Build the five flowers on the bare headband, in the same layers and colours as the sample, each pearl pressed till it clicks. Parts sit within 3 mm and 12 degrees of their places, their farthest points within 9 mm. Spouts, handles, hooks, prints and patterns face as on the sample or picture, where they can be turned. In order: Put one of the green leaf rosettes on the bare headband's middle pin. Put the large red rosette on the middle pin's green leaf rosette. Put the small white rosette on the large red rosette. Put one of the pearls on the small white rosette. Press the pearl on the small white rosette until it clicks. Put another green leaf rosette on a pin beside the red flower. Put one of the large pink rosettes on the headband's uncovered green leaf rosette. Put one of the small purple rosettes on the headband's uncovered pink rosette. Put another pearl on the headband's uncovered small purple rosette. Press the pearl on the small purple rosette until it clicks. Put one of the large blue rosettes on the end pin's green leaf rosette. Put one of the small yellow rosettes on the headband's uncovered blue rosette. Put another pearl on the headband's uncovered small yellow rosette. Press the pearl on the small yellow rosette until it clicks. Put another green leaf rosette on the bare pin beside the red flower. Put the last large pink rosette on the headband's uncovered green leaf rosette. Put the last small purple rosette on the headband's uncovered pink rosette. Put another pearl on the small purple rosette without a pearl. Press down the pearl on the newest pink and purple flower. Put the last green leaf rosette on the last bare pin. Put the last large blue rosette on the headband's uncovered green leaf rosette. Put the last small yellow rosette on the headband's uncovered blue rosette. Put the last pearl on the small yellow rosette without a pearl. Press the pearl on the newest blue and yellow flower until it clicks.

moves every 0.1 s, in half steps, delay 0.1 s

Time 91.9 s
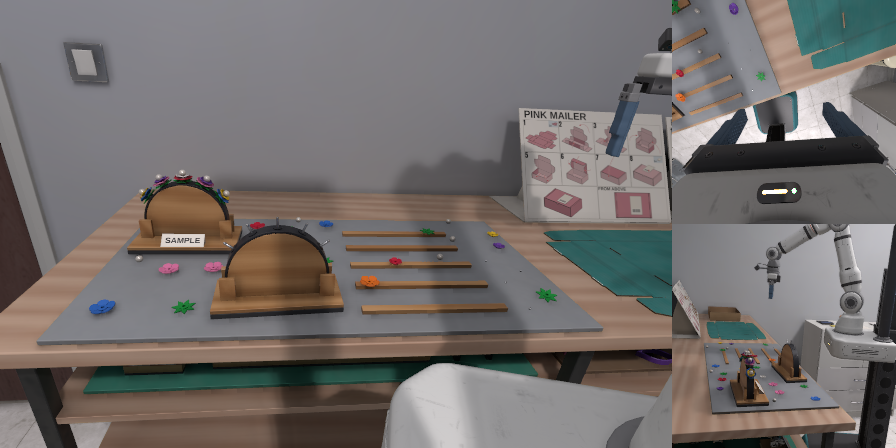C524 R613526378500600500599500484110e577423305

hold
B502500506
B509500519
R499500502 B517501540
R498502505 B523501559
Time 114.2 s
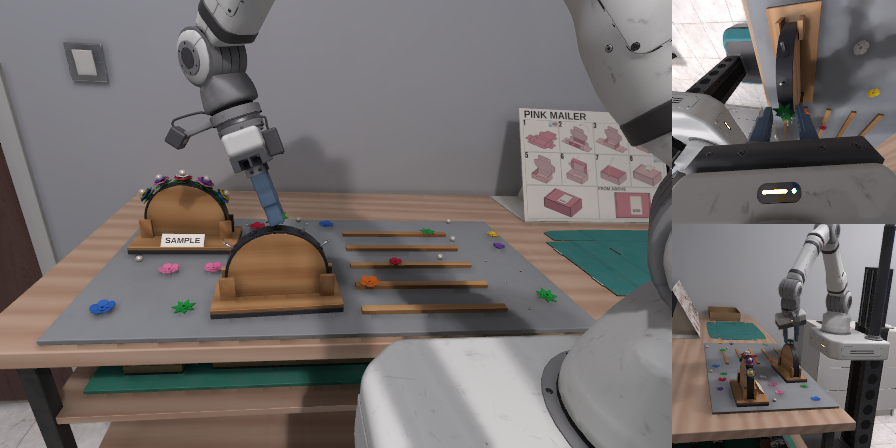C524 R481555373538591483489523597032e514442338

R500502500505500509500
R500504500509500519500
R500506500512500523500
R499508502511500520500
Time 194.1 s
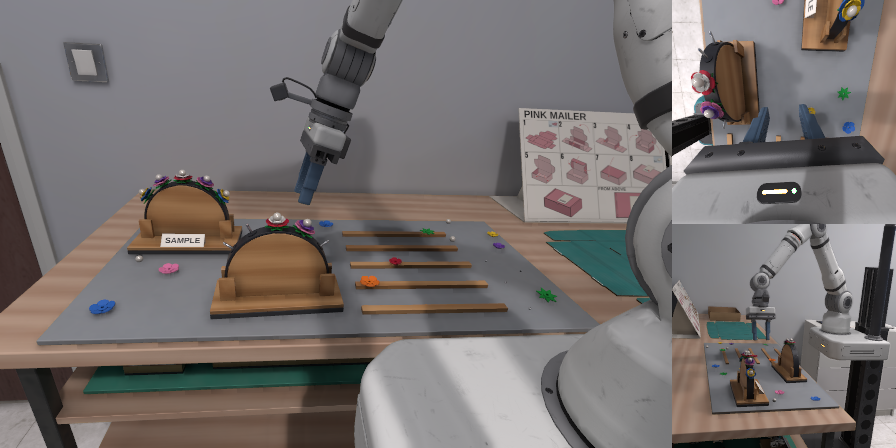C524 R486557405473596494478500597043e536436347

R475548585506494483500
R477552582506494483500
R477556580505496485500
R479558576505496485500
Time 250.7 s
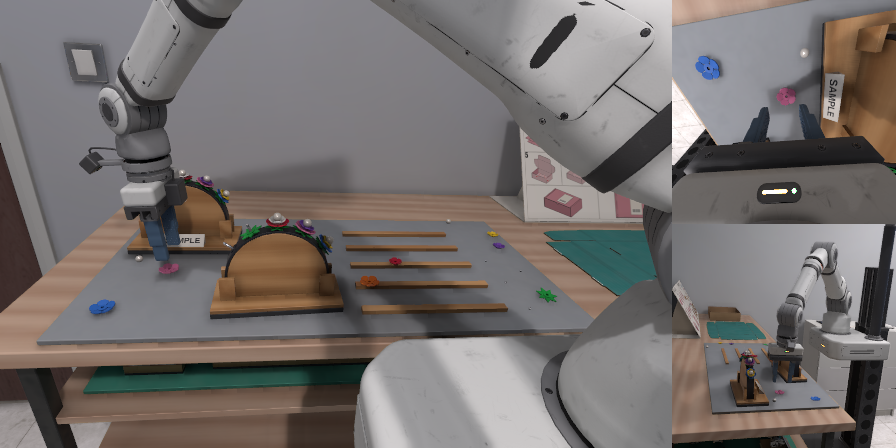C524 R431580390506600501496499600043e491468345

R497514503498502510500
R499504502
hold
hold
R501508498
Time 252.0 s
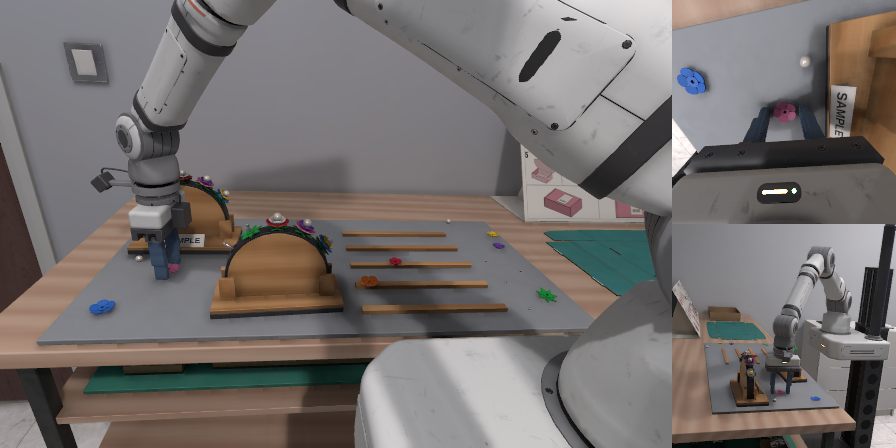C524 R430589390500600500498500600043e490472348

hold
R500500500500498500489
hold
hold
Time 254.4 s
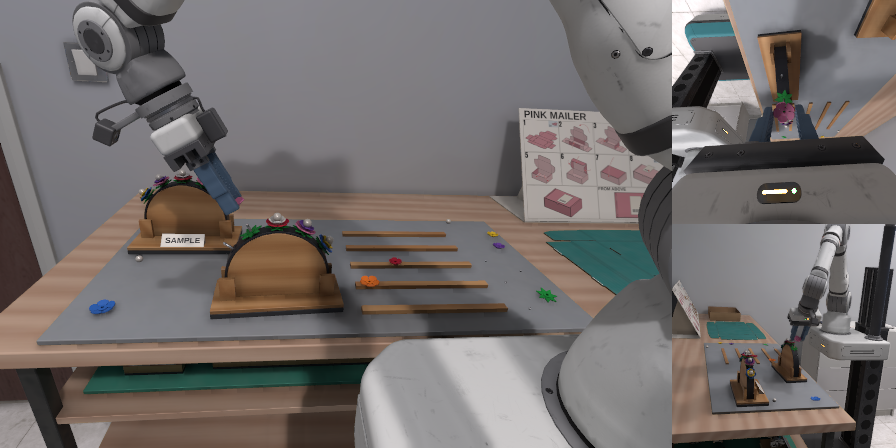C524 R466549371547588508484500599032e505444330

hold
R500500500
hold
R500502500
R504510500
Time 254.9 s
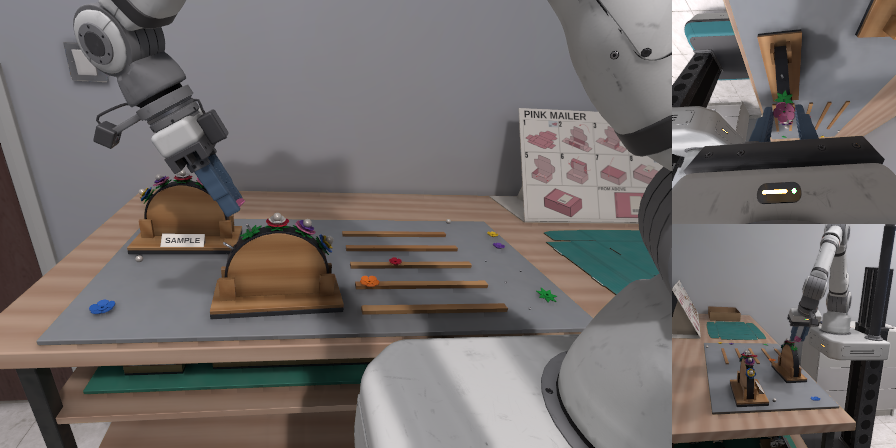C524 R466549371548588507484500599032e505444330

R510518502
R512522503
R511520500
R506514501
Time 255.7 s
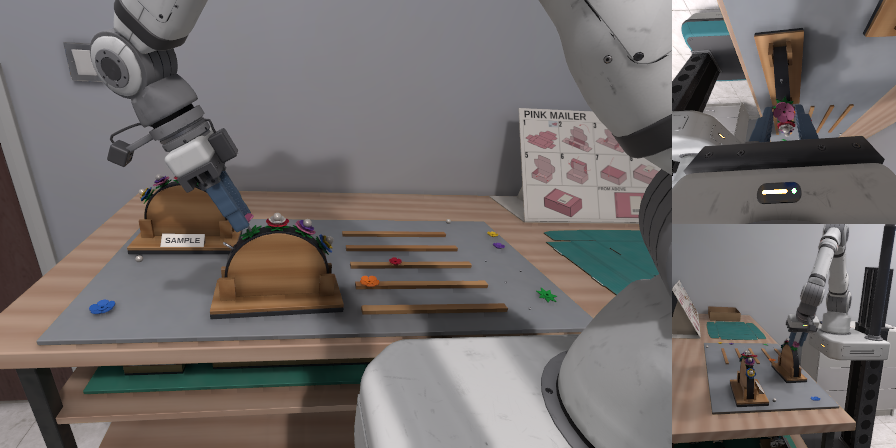C524 R469555371548588507484500599032e504445331

R502502501
R502502501
R502502501
R502502501
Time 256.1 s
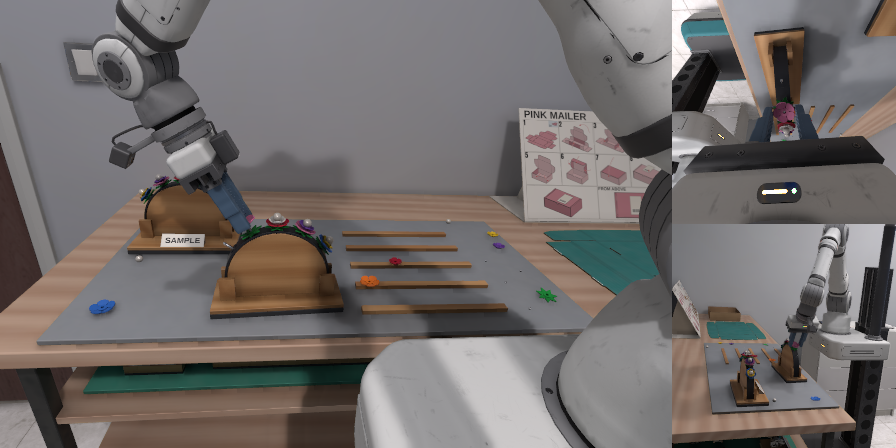C524 R470556371548588507484500599032e504445331

R502502501
hold
hold
hold
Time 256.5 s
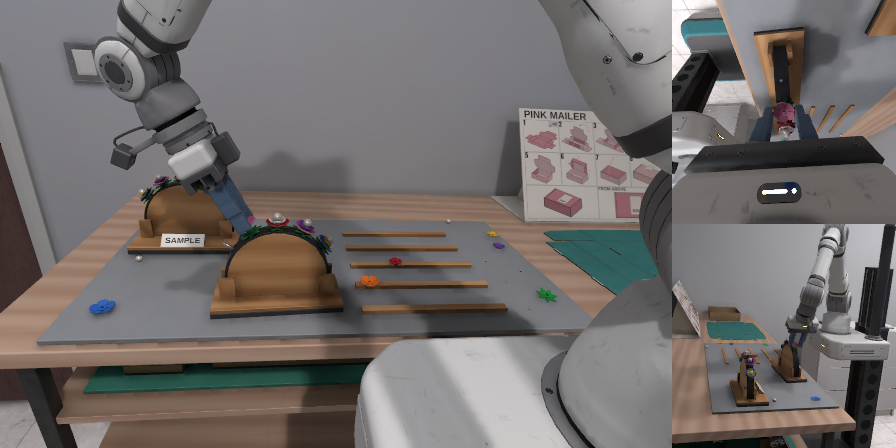C524 R470556372548588507484500599032e504445332

R501502498
R503504499
R504506502
R504508502
R503506499
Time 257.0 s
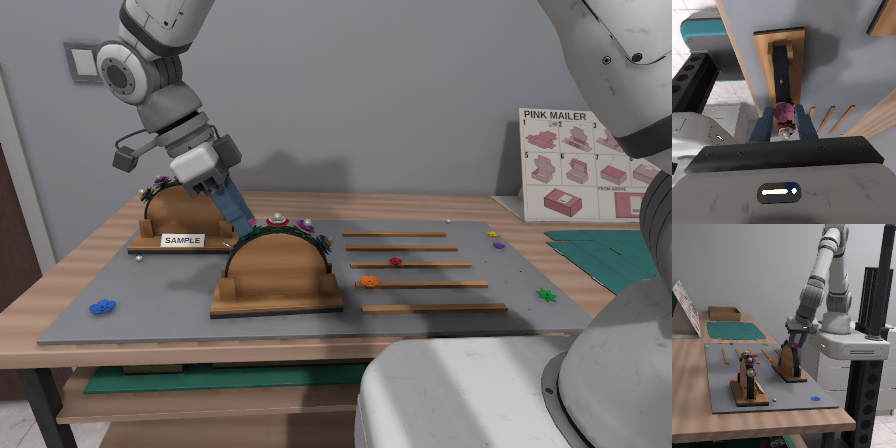C524 R470557372548588507484500599032e504445332

R503504499
hold
hold
hold
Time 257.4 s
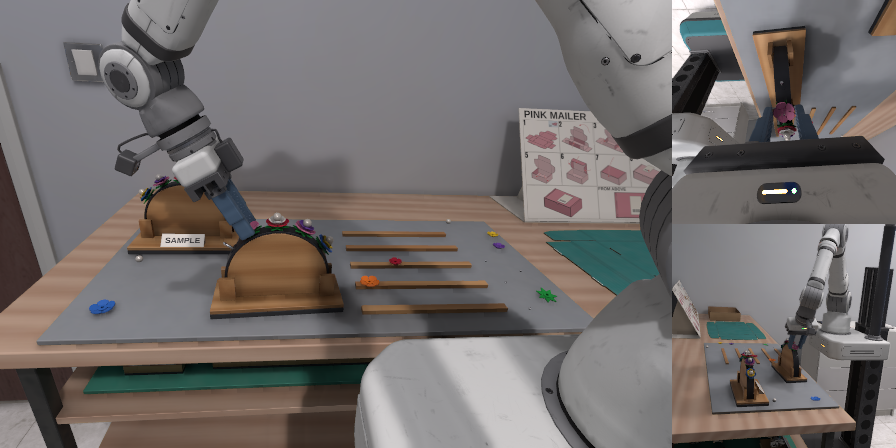C524 R471558372548588507484500599032e504446332

R500500500500500500507
hold
hold
hold
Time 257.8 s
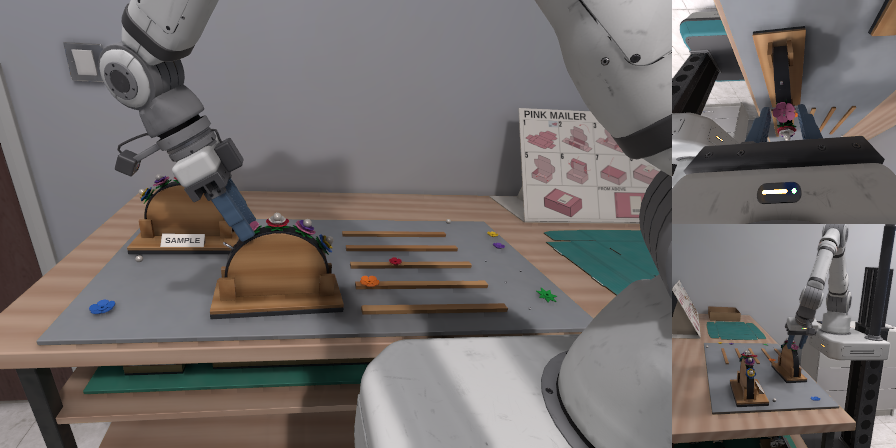C524 R471558372548588507484501599039e504446332

R500498500
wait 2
R500500500
hold
R496492498500500500495
R490480498
R500468504501502503500
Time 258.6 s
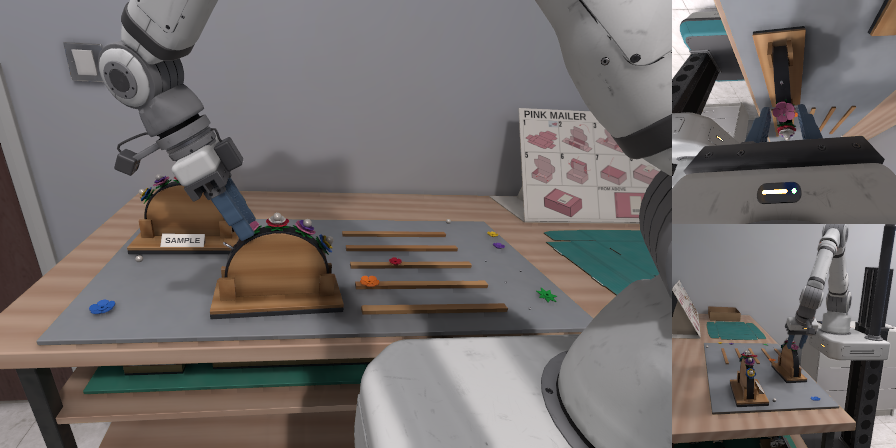C524 R470558371548588507484501599036e504446332

R526462516502504505500
R555464529501508507500
R578468537501508507500
R590474543501508507500
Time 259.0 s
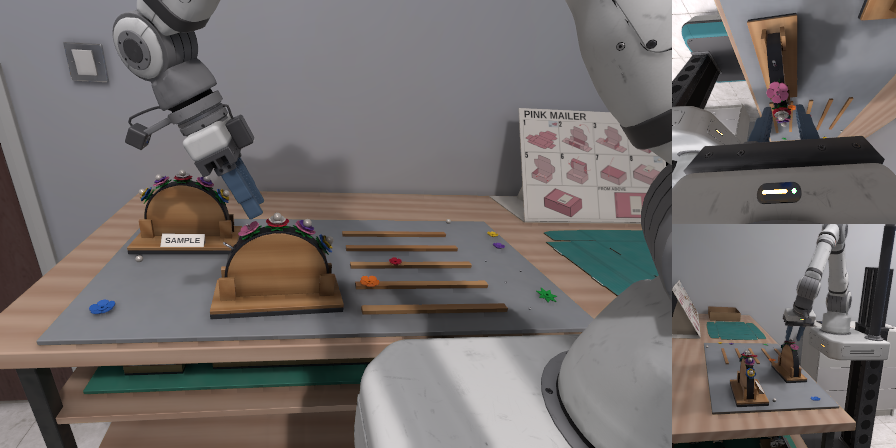C524 R476550375545589507487499599034e511440331

R594480544500510509500
R596488545500510509500
R596492545500510509500
R594496544500512509500
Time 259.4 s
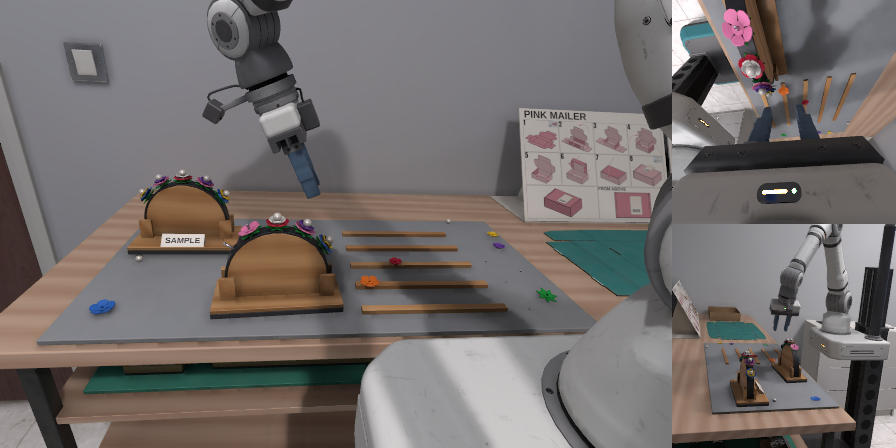C524 R496546384539592504494498600034e526433333

R595500543502512510500
R597506543503510508500
R597510543502512510500
R594514544502512510500
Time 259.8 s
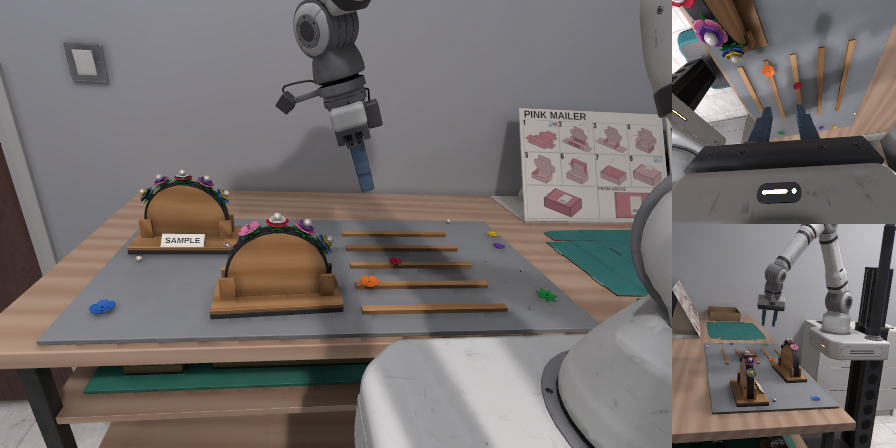C524 R517546394532595502503497600034e538429335

R594516544502512510500
R594520544502512510500
R592524544502512510500
R590528543502512510500
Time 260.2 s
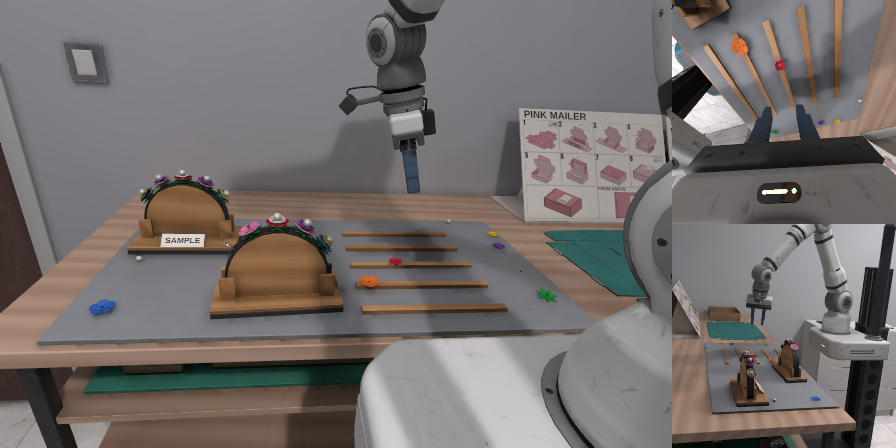C524 R538550404524597500513497599034e547429340

R590532543502512510500
R591536541502512510500
R589538542502512510500
R587542541500512509500
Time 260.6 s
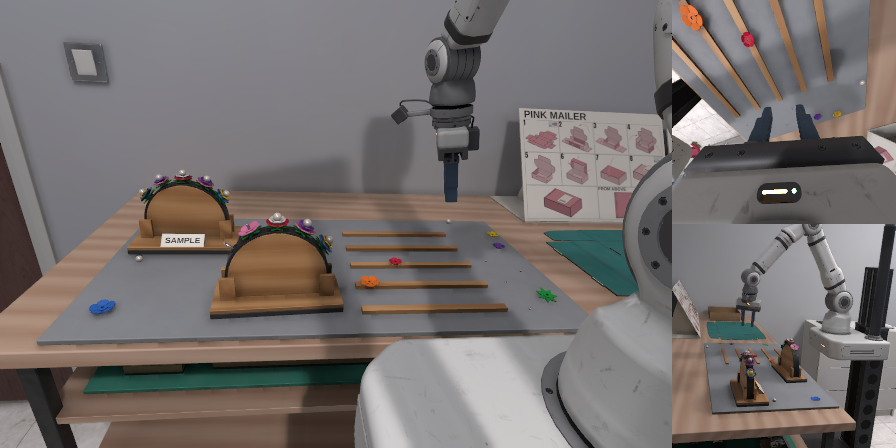C524 R557557413516599499522497597034e557433349

R586548538500510509500
R584552538502510510500
R582554537503510508500
R575558534501510507500
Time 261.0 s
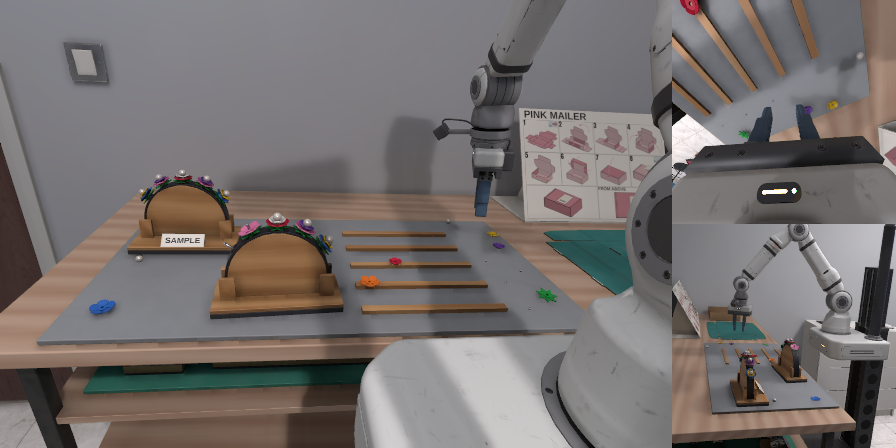C524 R576567422508600498530499595034e567440360

R563560530501510507500
R548554524501508507500
R529542513502506505500
R513526506503506503500
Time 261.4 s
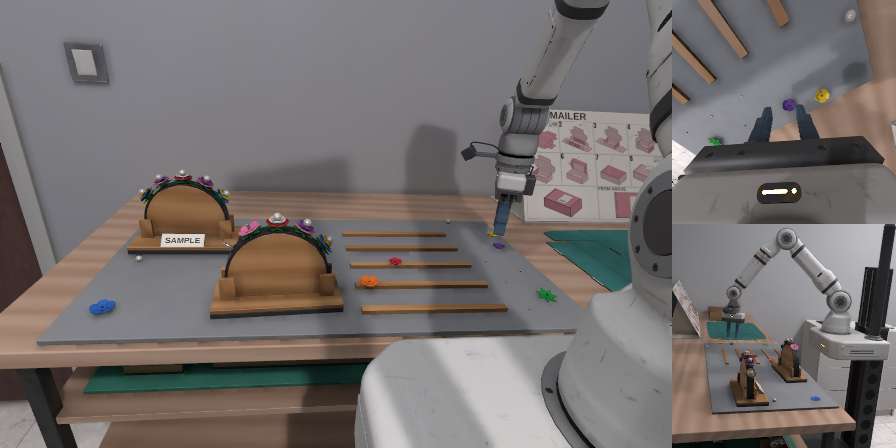C524 R590580429502600498537501593034e577450370

hold
hold
hold
hold
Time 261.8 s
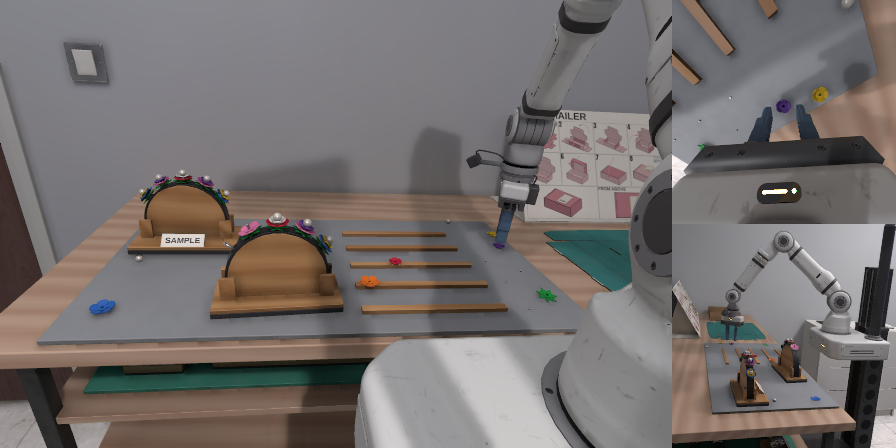C524 R592583429500600500540500592034e579453372

R500508500
R501516498
R501520498
R500520500500498500500
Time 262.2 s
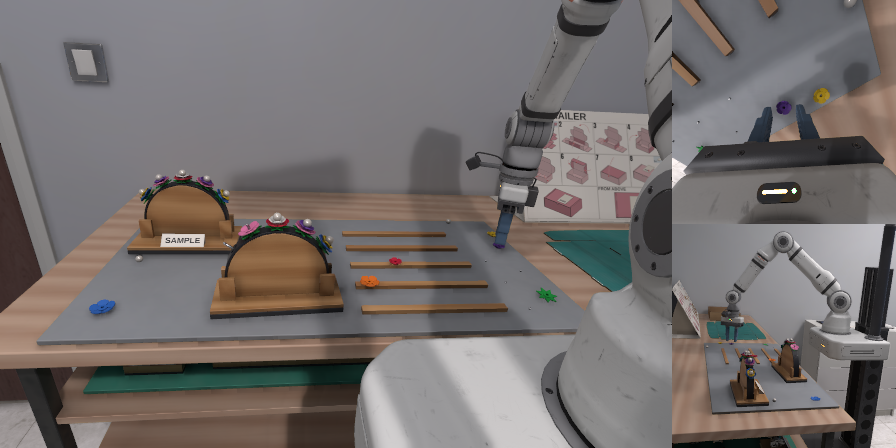C524 R592585429500600500540500592034e579454373

R500516500
R500510500
R500506500
R500502500
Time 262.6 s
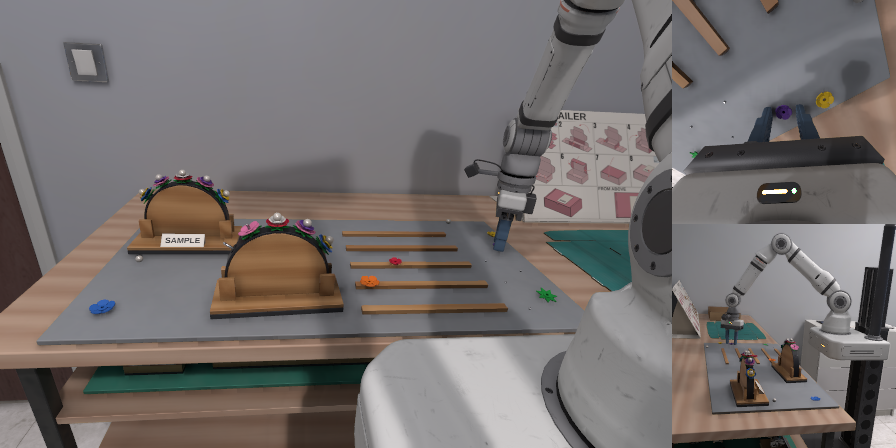C524 R592589429500600499539500592034e580456374

hold
hold
R501500498500500500489
hold
R500498500
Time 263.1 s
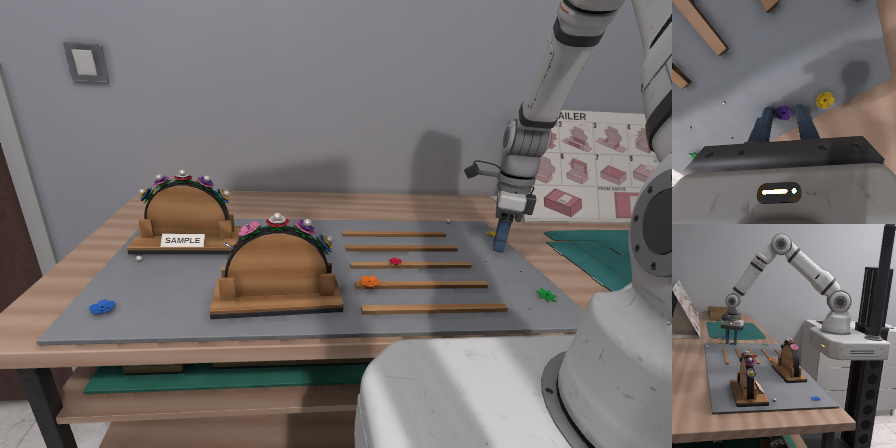C524 R592589429500600500539500592034e580456374

hold
hold
hold
R498488499
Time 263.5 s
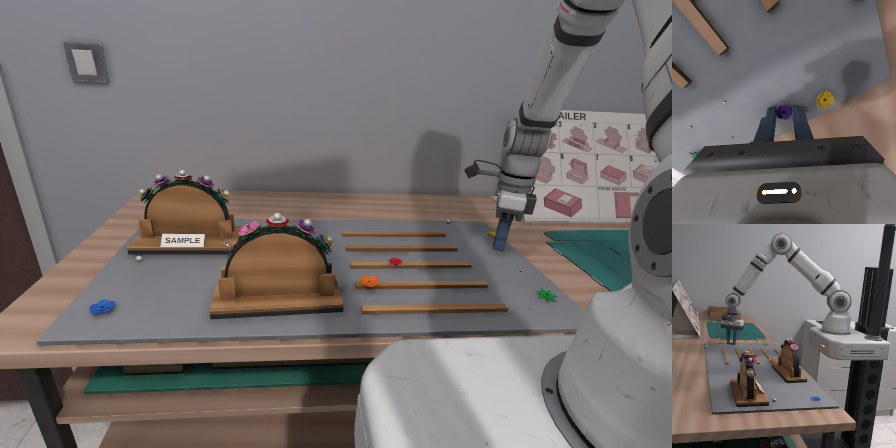C524 R592589429500600499539500592023e580456374

R495474498
R473460488499496497500
R449452477499492493500
R431450469500492491500
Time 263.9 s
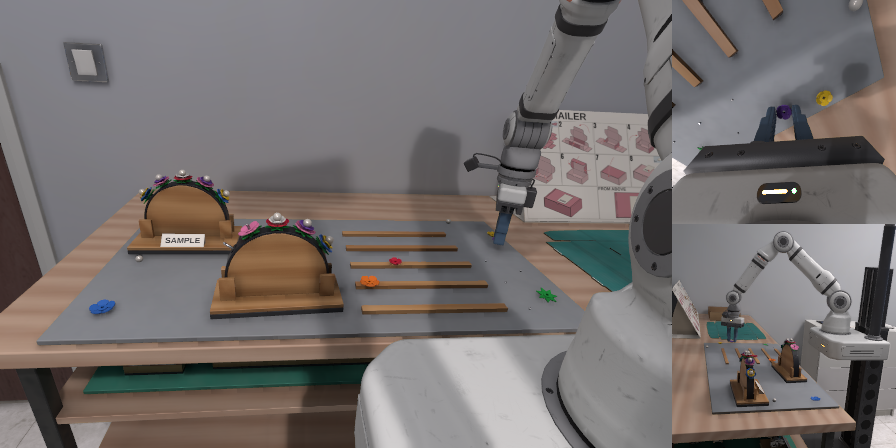C524 R590584428501600499538500593023e578452372

R420450464499492493500
R416452462499492493500
R414454462499490493500
R412458461498490490500
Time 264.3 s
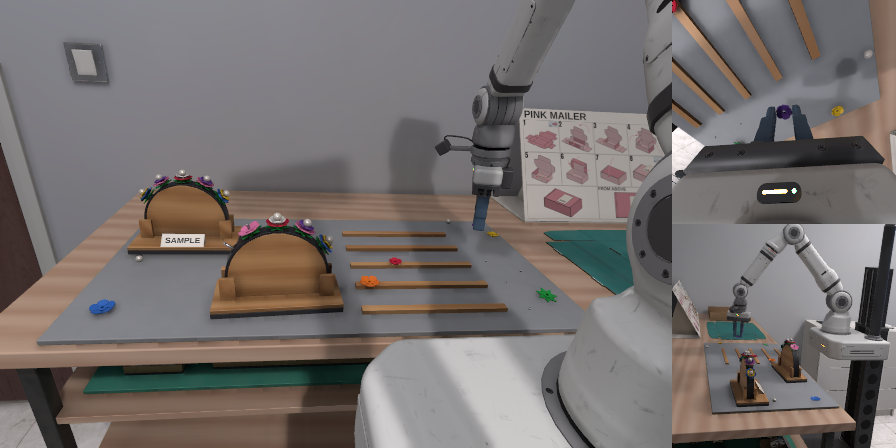C524 R573573421507600499532498595023e566442362

R411460460498490490500
R411462460498488490500
R411462458498488490500
R411464458498488490500
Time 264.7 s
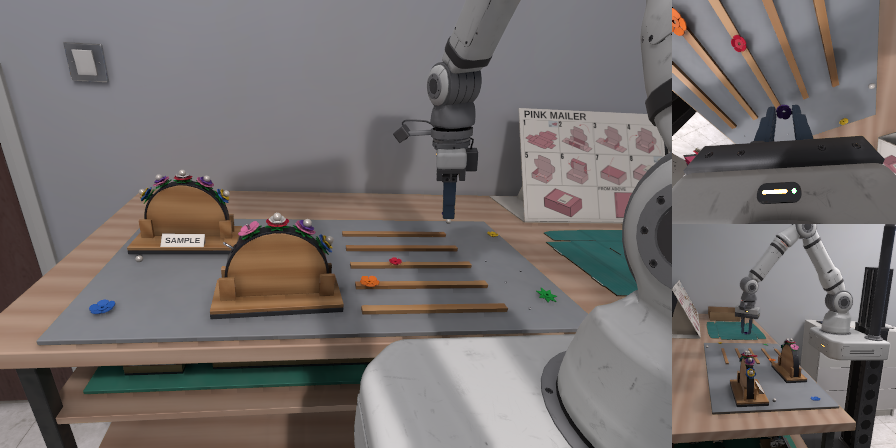C524 R554564412515599499523497597023e554435353

R411466460498488490500
R409468459498490490500
R409468459498488490500
R409472459498488490500
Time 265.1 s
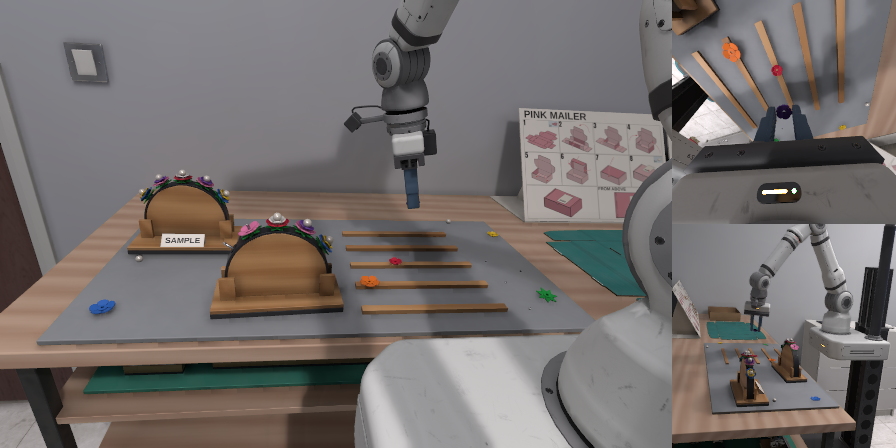C524 R534556403523597500515497599023e545431344

R409474459498488490500
R407476458498488490500
R407476458498488490500
R408478456498490490500
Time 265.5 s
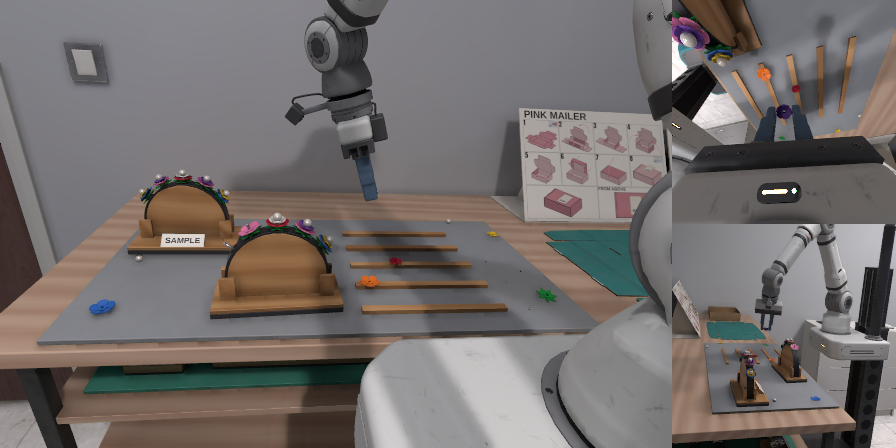C524 R514550394531595502505497600023e535431337

R408480456498490490500
R405484457498488490500
R405488457498488490500
R406492456499490493500
